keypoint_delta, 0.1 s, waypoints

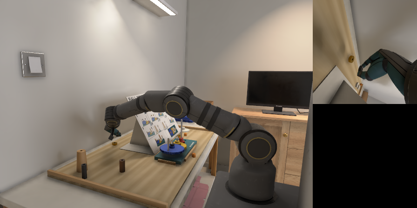R -195 312 1000, 41 67 62, -83 -1 56, 7, tips 12 26 104, 13 53 105, 5 37 56. Base. Camera 391, 0 15 99, 100 -1 0

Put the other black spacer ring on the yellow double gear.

R520482472508498494521499489t501508498i501491497m500501499 B500500500
